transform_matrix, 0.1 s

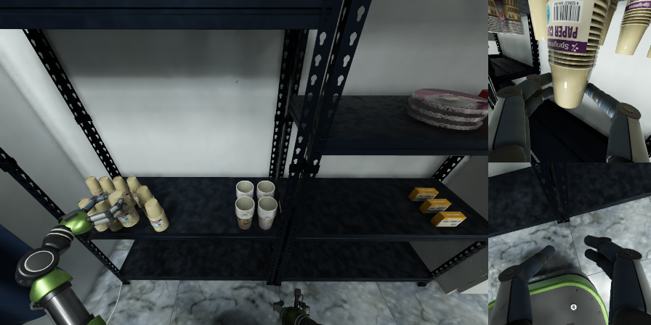R 332 -172 432, 52 -12 -84, -18 -98 3, 44, tips 0 -31 145, 12 30 146, -12 31 146. L 547 448 775, 80 -60 -1, 60 80 1, 44, tips 0 30 145, 12 -32 147, -12 -29 146. Base. Head 0 38. Camera 117 1 1277, 79 0 -62, 0 -100 0
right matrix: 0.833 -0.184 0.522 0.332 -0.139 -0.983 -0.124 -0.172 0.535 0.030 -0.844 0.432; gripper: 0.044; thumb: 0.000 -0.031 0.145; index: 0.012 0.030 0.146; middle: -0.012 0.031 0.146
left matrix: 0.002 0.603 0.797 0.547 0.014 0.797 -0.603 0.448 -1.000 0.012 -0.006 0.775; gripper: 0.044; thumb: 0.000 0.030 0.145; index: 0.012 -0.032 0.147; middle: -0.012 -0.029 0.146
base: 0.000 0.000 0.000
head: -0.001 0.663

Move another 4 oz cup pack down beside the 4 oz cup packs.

right matrix: 0.834 -0.184 0.520 0.332 -0.139 -0.983 -0.123 -0.172 0.534 0.030 -0.845 0.432; index: 0.012 0.029 0.146
left matrix: -0.005 0.588 0.809 0.551 0.013 0.809 -0.588 0.444 -1.000 0.008 -0.012 0.746; gripper: 0.029; thumb: 0.000 0.016 0.141; index: 0.012 -0.019 0.144; middle: -0.012 -0.018 0.143
